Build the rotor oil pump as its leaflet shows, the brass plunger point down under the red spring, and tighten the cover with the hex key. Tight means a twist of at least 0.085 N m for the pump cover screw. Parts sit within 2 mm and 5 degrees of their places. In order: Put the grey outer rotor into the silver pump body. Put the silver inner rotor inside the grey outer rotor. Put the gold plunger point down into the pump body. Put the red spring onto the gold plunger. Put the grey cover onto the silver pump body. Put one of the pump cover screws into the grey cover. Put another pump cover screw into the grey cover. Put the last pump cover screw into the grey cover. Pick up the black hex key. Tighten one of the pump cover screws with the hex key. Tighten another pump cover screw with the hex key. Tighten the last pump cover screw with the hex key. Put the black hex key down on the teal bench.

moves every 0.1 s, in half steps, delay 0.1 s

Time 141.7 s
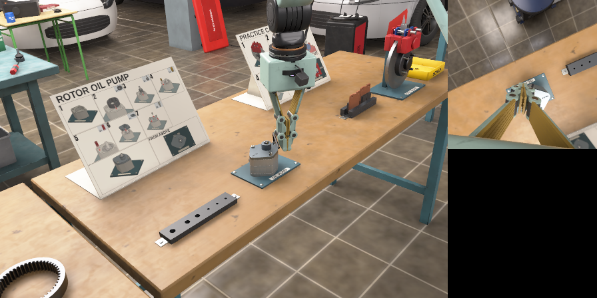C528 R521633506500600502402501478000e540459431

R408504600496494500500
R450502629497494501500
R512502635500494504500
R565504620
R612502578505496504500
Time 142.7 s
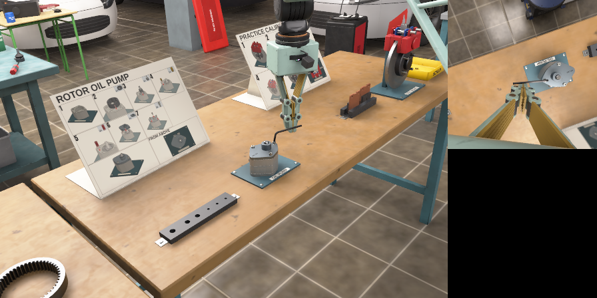C528 R544634525498600501405499469000e556467441

R444498373
R399498405495496496500
R368500460495494496500
R361500513494494498500
R381504569494494500500
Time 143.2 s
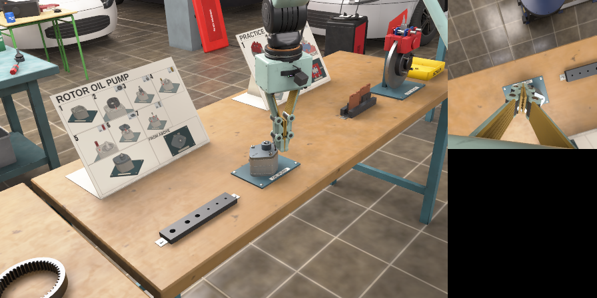C528 R522633506500600502406501465000e539459431

R419504611496494500500
R476504634
R529504634500496504500
R585502604502494505500
R620502563505494504500
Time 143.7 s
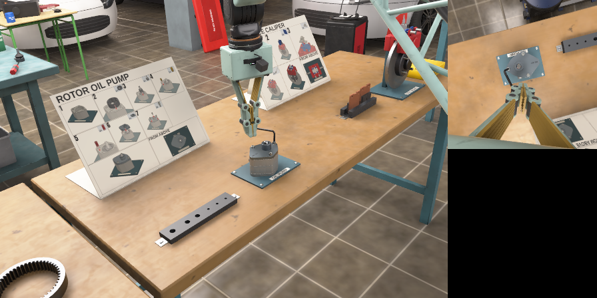C528 R517634538501600497408500460000e539481447

R635500505508494503500
R627498451
R588496400504496500500
R541498370503494499500
R481498365
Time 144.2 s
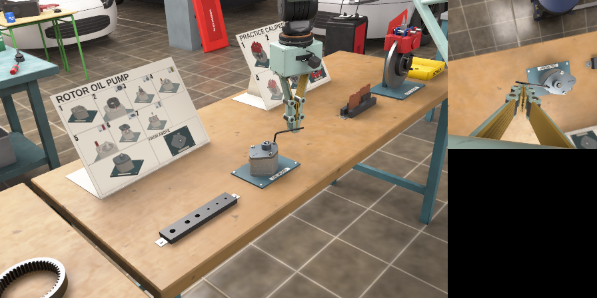C528 R544634522498600501410499456000e556465439

R431496381497496497500
R385500426495494496500
R364502476494494498500
R368502535492494497500
R390502583494494500500
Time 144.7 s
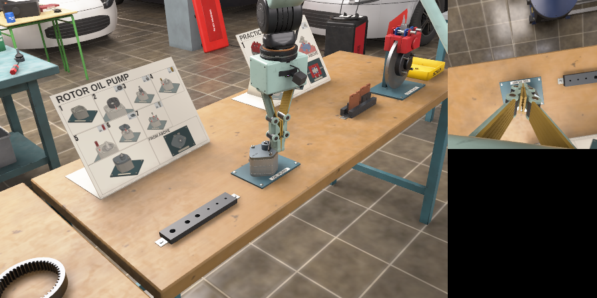C528 R519633506500600502412501453000e537461432

R438502622
R492504638499496504500
R552504626500494504500
R599504596505494504500
R629500543507496505500
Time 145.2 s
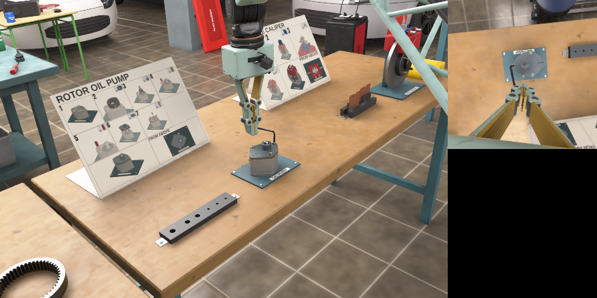C528 R516633537501600497414500448000e541481447

R634500490506496502500
R613498431506496500500
R578498388504496500500
R519496366501494498500
R465498368499494497500
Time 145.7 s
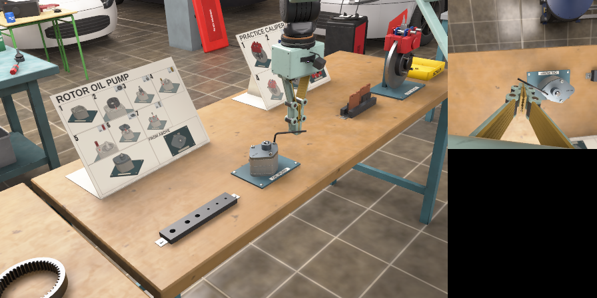C528 R544634523498600501416499445000e556463438

R410500397
R376498437495496496500
R362502498492494497500
R371502550494494498500
R410502601496494500500
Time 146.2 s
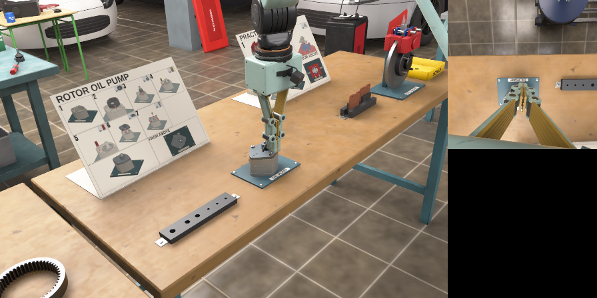C528 R517633508501600502419501441000e536462432

R449502626497494503500
R492504614
R515504582
R518500545505498504500
hold
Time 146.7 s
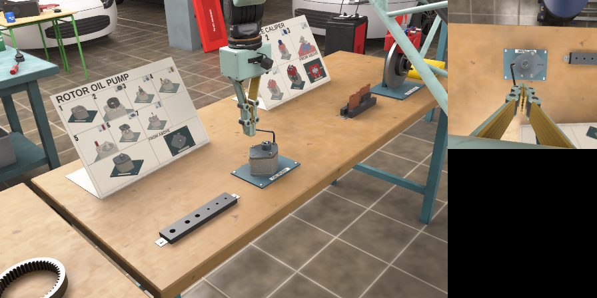C528 R510633534501600498421499439000e536479444

hold
hold
R498490499
R501478498500500500520
R510468491497500497500
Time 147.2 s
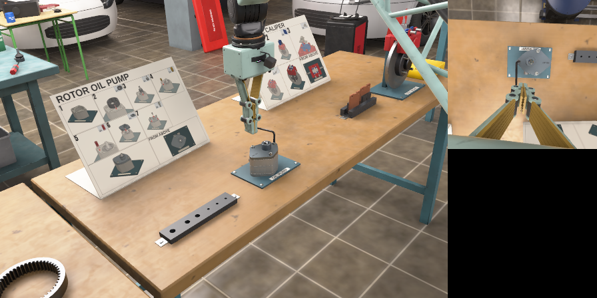C528 R510631534500600500422500438000e536476443

R525468484494500493500
R542480473488500491500
R557496468485500488500
R548506473487500489500
R533504480490500492500
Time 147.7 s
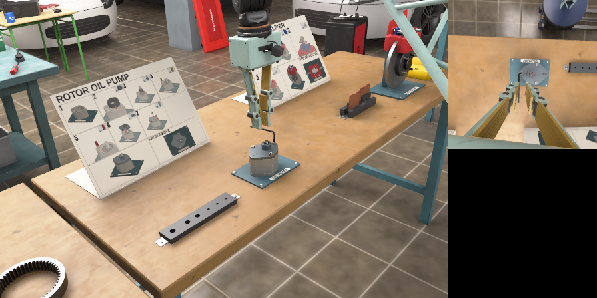C528 R521627527507599492422500438020e539474442

R516502491493500495500
hold
hold
hold
hold
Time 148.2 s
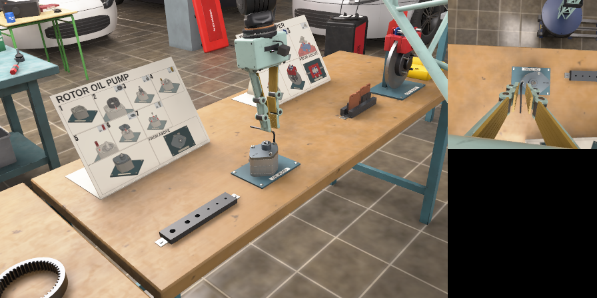C528 R523627526509599489422500438020e539475443

hold
hold
R502510494502488501500
R503518491505478504500
R502520494505484504500
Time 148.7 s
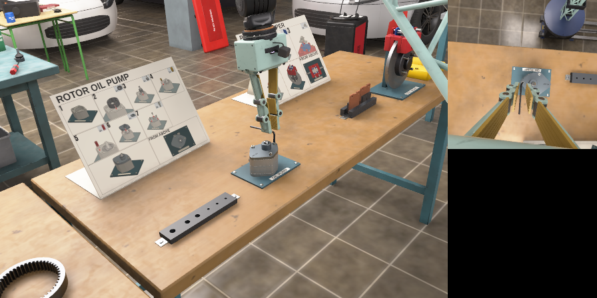C528 R524630525509599491427500431020e539474442

R501518498
R500512500
hold
hold
R500500500500500500480
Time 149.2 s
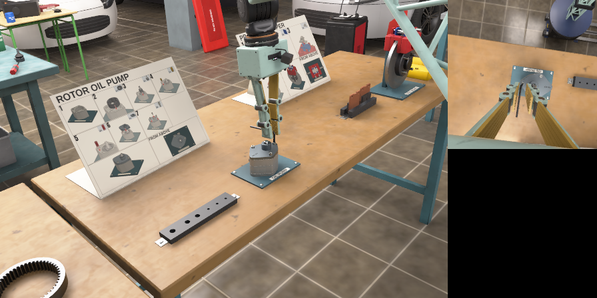C528 R524632525508599492429500430020e539474442

hold
hold
hold
hold
hold
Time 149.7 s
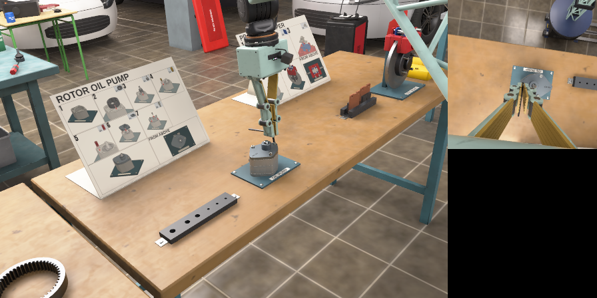C528 R524632525508599492429500430004e539474442

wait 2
R503500499503514503500
R504500500508530507500
R507500498510546508500
R506500500507558505500
R506502500502564501500
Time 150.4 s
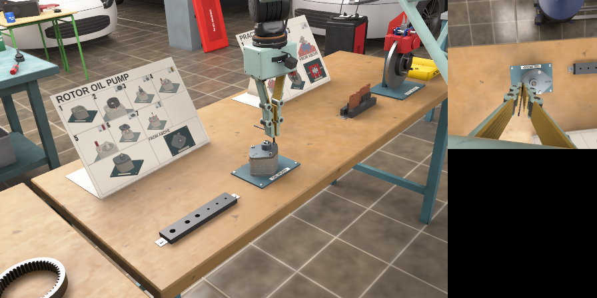C528 R525632525500600499410500457004e544469440

R504502500502564501500
R504502500503564499500
R504502500501564498500
R503502499498564499500
R503502499500564500500
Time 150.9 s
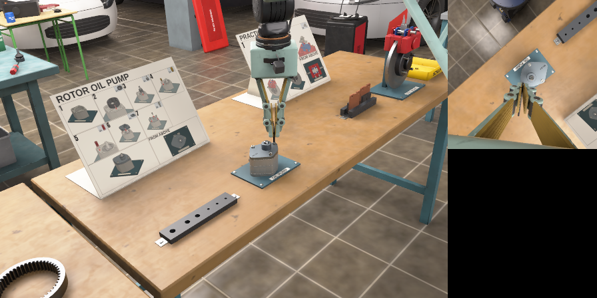C528 R527632525500600500403500525004e545468439

R503502497500564500500
R503502497500562500500
R503502499497550501500
R501502498500536500500
R501502498498520499500
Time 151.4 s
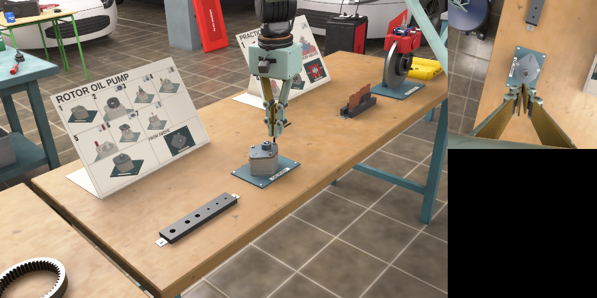C528 R527632524500600500424500565004e545467439

hold
hold
hold
hold
hold
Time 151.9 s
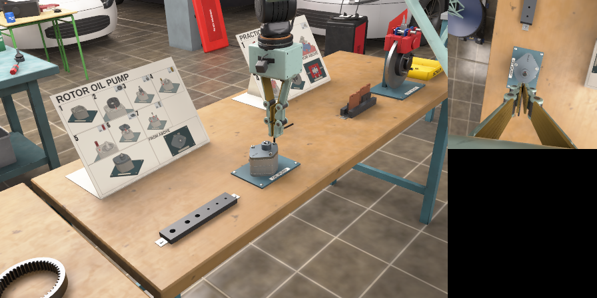C528 R527632524500600500426500567004e545467439

R500502500500510500500
R500502500500522500500
R498502499500534500500
R497502501499540502500
R497502501499536502500
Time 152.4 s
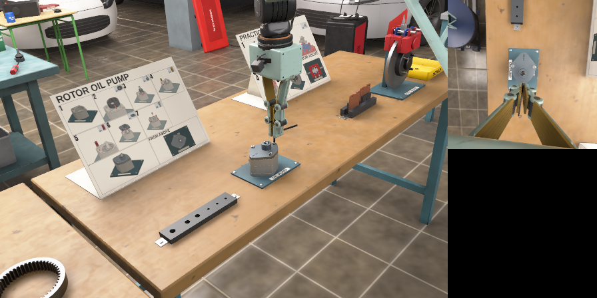C528 R528632524500600500447501585004e545467439

R497502501499528502500
R497502503502516501500
hold
hold
hold
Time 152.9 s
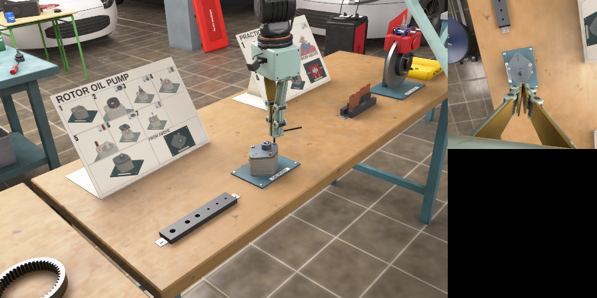C528 R528632524501600500456501590004e545468439

hold
hold
R497502503502510501500
R497502503501524503500
R497502503501534503500
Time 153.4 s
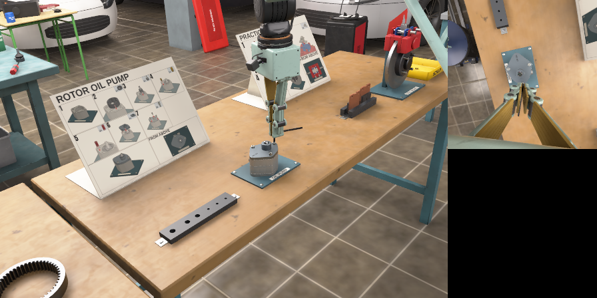C528 R528632524501600499464501593004e545468439

R497502503501540503500
R496502505502538501500
R496502505502530501500
R495502507501516503500
R495502507503506503500
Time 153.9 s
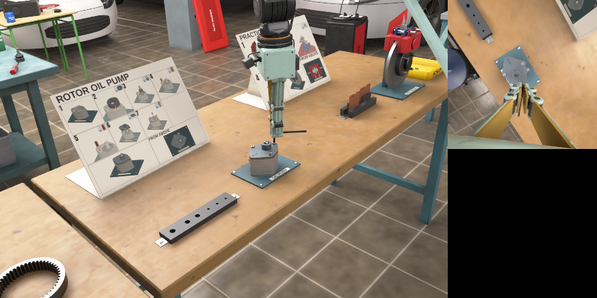C528 R528632523501600498492502600004e545468439

hold
hold
hold
hold
hold
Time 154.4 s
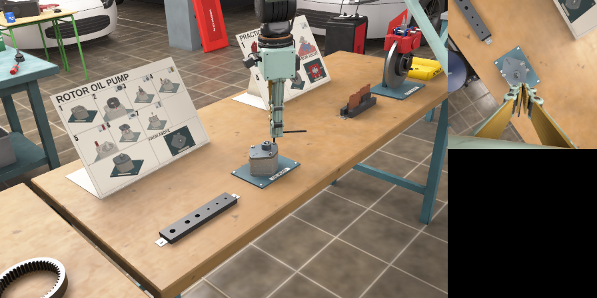C528 R528632523501600499493501600004e545468439

R497502508502512501500
R497502508502524501500
R497502508504534501500
R497502508506542502500
R497502509504540501500
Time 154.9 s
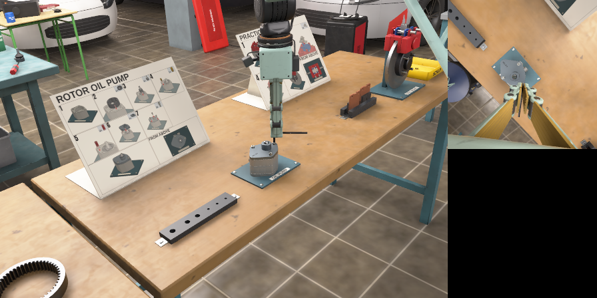C528 R528632523501600499520501598004e545467439

R497502509502532501500
R496502511504518501500
hold
hold
hold
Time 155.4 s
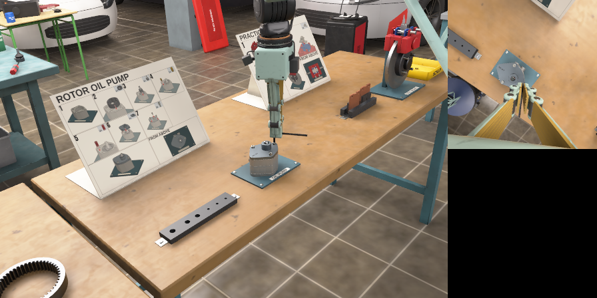C528 R528632523501600498530501596004e545468439

hold
hold
R499502508
R500502504505502504500
R500502500
R501502496
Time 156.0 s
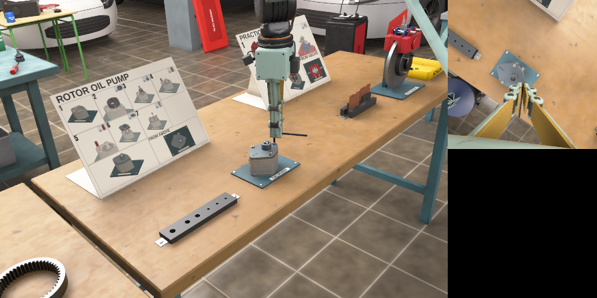C528 R528632522499600500530500595004e546466438

hold
hold
hold
hold
hold
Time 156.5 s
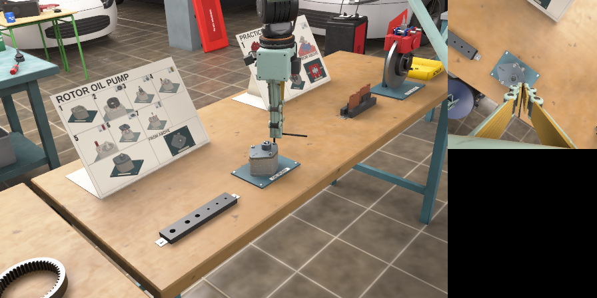C528 R528632522499600501530500595004e546466438

hold
R501502498500510500500
R501502498500522500500
R501502496500534500500
R501502496499540502500
R501502496499536502500
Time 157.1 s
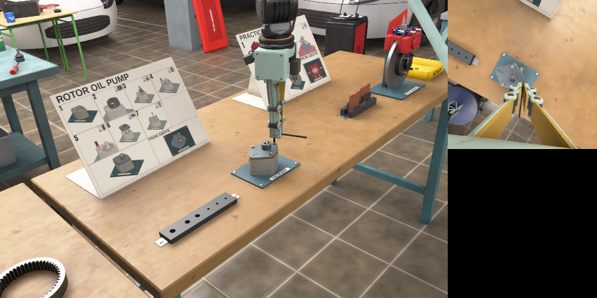C528 R528632522500600501547500588004e546466438

R501502496500528500500
R501502496500518500500
hold
hold
hold
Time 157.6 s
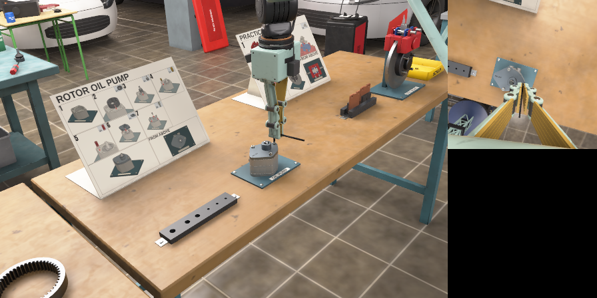C528 R527632522500600500560500580004e546466438

hold
hold
R503500499500488500500
R504498501500476500500
R509490510499482502500
R514482524498496506500
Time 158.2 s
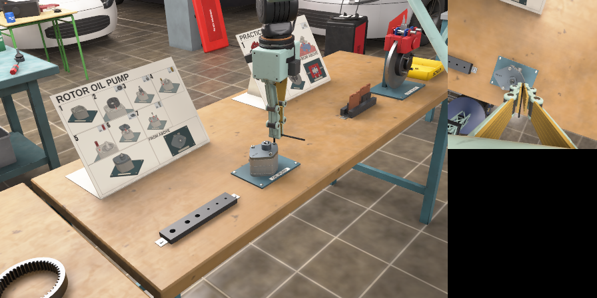C528 R528631522498600500551501586004e546466438

R528494551498506510500
R538516570496510518500
R549536588495512524500
R555546599498514529500
R558554604503514533500
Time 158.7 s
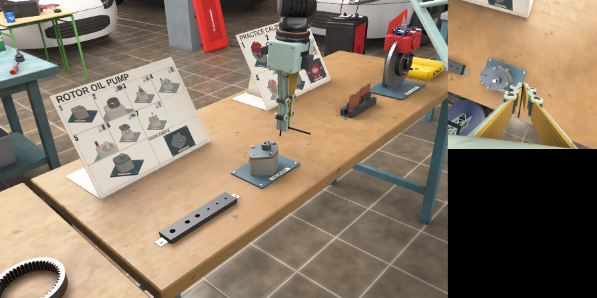C528 R537634539486599495557512581004e561483451

R556560604507512534500
R551560593510510531500
R543556580511508528500
R531538556511508521500
R519520535510506514500
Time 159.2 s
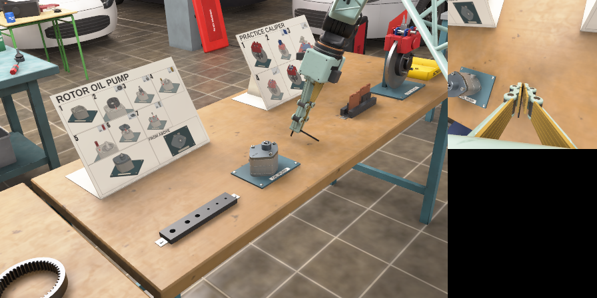C528 R551650564460592499559527576004e580511464

R509504516508502507500
hold
hold
hold
R500502500500500500540
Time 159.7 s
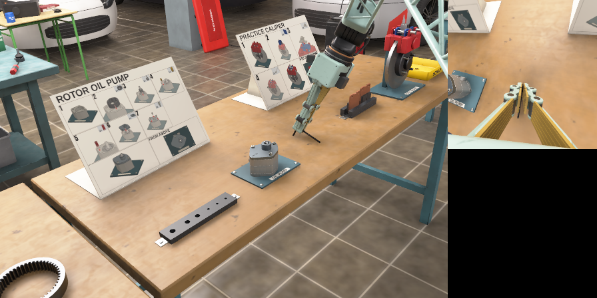C528 R552650566457590503559526576004e582511464

R500502500500500500540
R500502500502500501540
R500500500502500501540
R500500500500500500500
hold
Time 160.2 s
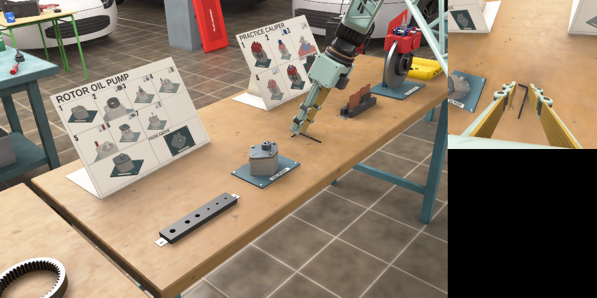C528 R552651566457590503559526576056e582511464

hold
hold
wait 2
R505500508
R510498512
R507488509
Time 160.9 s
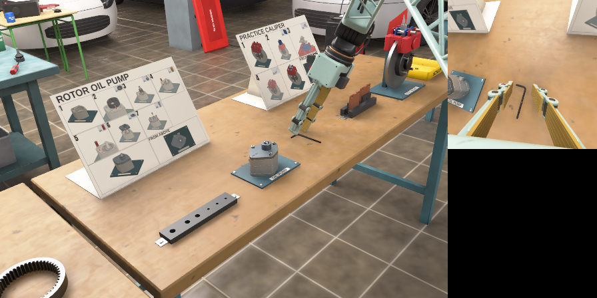C528 R554651568457590503559526576056e583513465

R502470505
R499442502
R500420500
R500406500
R500408500
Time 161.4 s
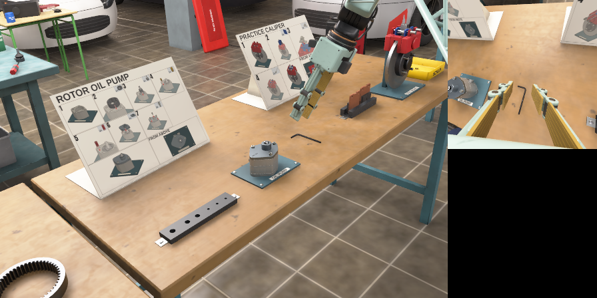C528 R554634568457590504560525576056e583503461

R500432500
R500460500
R499484502
hold
hold
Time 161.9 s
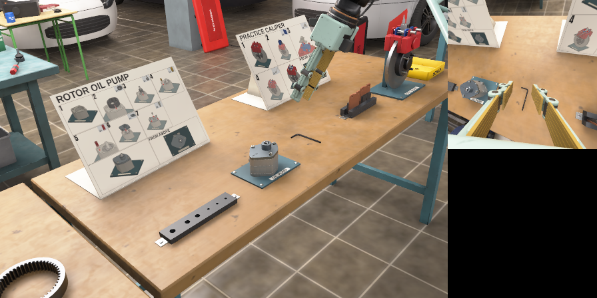C528 R554623568457590503560525576056e582497459

hold
hold
hold
hold
hold
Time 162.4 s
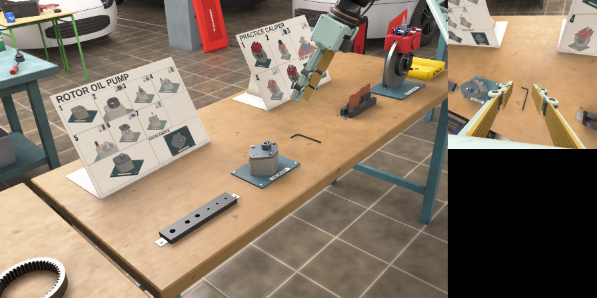C528 R554623568457590503559526576056e583498459

hold
hold
hold
hold
hold
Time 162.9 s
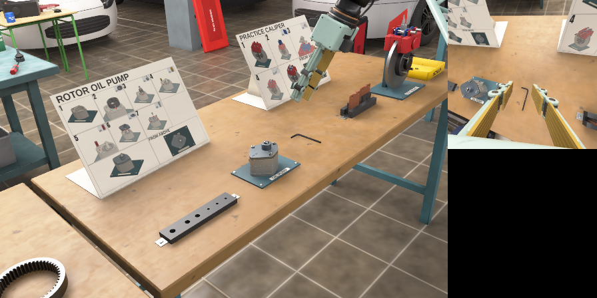C528 R554623568457590503559526576056e583498459

done
